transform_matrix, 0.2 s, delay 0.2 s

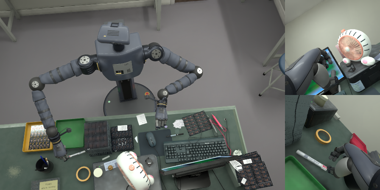R 524 -494 825, 9 1 -100, 99 13 9, 19, tips 15 31 124, 23 65 125, 7 66 125, -10 40 65, -21 39 59. L 534 130 1021, 64 -30 -71, -70 14 -70, 11, tips 17 -29 107, 18 -65 108, 6 -43 74, -10 -41 66, -21 -39 59. Base. Camera 1017 -13 2531, -43 6 -90, 20 98 -3
right matrix: -0.128 0.988 0.091 0.524 0.992 0.128 0.011 -0.494 -0.001 0.092 -0.996 0.825; gripper: 0.019; thumb: 0.015 0.031 0.124; index: 0.023 0.065 0.125; middle: 0.007 0.066 0.125; ring: -0.010 0.040 0.065; little: -0.021 0.039 0.059
left matrix: -0.307 -0.704 0.640 0.534 -0.944 0.139 -0.300 0.130 0.122 -0.696 -0.707 1.021; gripper: 0.011; thumb: 0.017 -0.029 0.107; index: 0.018 -0.065 0.108; middle: 0.006 -0.043 0.074; ring: -0.010 -0.041 0.066; little: -0.021 -0.039 0.059
base: 0.000 0.000 0.000

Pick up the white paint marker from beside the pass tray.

right matrix: -0.129 0.987 0.091 0.524 0.992 0.129 0.011 -0.494 0.000 0.092 -0.996 0.809; gripper: 0.024; thumb: 0.015 0.027 0.124; index: 0.024 0.066 0.125; ring: -0.010 0.040 0.066; little: -0.021 0.039 0.060
left matrix: -0.307 -0.704 0.640 0.534 -0.944 0.139 -0.300 0.131 0.122 -0.696 -0.707 1.021; thumb: 0.018 -0.029 0.108; little: -0.021 -0.039 0.058
